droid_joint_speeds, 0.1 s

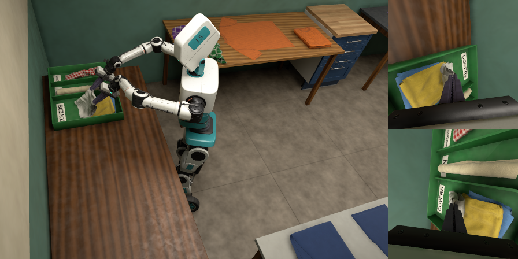R joints 88 28 -105 62 86 -34 -73, 740 -146 142, 60 29 -75, -69 -29 -67, 2. L joints 92 -5 -113 58 58 -62 9, 688 -22 144, 68 10 -73, 68 29 67, 3. Torso joints 398. Base. Camera 142 1423 1606, -6 -67 -74, -99 -5 12

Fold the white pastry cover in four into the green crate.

[-0.05, 0.07, -0.03, 0.11, 0.00, -0.13, 0.02, 1.00, -0.12, -0.04, 0.08, -0.04, 0.14, -0.06, -0.05, 1.00, 0.000, 0.000, 0.000, 0.00]
